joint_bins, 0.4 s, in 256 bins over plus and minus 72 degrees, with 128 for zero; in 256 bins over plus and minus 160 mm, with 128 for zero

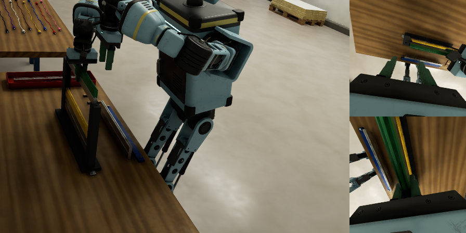R joints 111 6 -106 75 -76 79 -24, 498 3 297, -1 0 -100, 100 0 -1, 14. L joints 116 39 -83 92 102 -104 56, 477 209 458, 1 -1 -100, 0 -100 1, 58. Torso joints 503. Base. Camera 889 1297 946, -49 -72 -49, -87 46 20

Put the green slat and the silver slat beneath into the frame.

122 127 125 127 124 123 128 0 128 128 128 128 128 128 128 133 128 128 128 128
